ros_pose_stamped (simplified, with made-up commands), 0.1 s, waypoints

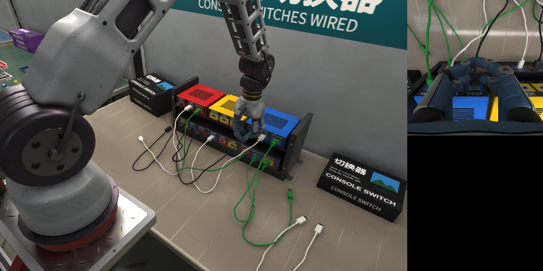R 722 -104 970, 0 1 -100, -3 100 1, 0, tips 18 -3 146, 18 6 146, -18 14 145, -18 -15 145. Base. Camera 66 -386 1481, 66 46 -59, 58 -81 2
pose: {position: {x: 0.7217, y: -0.1045, z: 0.9696}, orientation: {x: 0.013, y: -1.000, z: -0.005, w: 0.001}}
gripper: {position: 0.0000}
thumb: {thumb_x: 0.0182, thumb_y: -0.0027, thumb_z: 0.1464}
index: {index_x: 0.0184, index_y: 0.0057, index_z: 0.1462}
middle: {middle_x: -0.0184, middle_y: 0.0142, middle_z: 0.1452}
ring: {ring_x: -0.0184, ring_y: -0.0154, ring_z: 0.1452}
base: {forward: 0.0000, left: 0.0000, turn_left: 0.000}

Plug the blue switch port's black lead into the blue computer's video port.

pose: {position: {x: 0.7244, y: -0.1047, z: 0.9696}, orientation: {x: 0.013, y: -1.000, z: -0.004, w: 0.000}}
thumb: {thumb_x: 0.0184, thumb_y: 0.0377, thumb_z: 0.1119}
index: {index_x: 0.0184, index_y: -0.0456, index_z: 0.0963}
middle: {middle_x: -0.0184, middle_y: -0.0348, middle_z: 0.1042}
ring: {ring_x: -0.0184, ring_y: 0.0346, ring_z: 0.1042}
base: {forward: 0.0001, left: 0.0000, turn_left: -0.001}
